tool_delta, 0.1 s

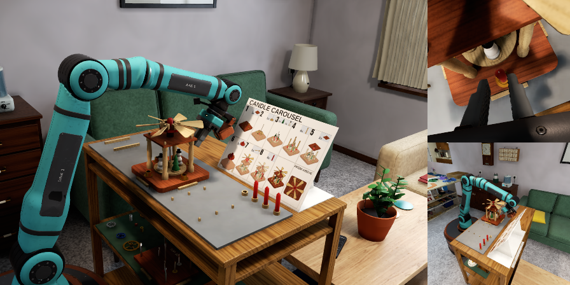R -45 554 1413, -50 82 -26, -46 0 89, 24. Base. Camera 675, 1 36 93, 100 -4 0

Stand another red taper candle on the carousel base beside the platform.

R508457473483501525500 B500500500
